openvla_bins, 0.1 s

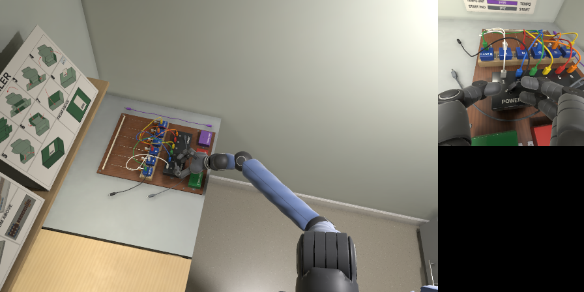R -200 86 1695, -80 6 59, 33 -78 53, 33, tips 0 -28 159, 15 27 160, -15 27 160. Base. Camera 1557, 12 -54 -83

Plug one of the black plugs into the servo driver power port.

128 128 129 126 131 128 55 128 128 128 128 128 128 128 128 128 128 128 128
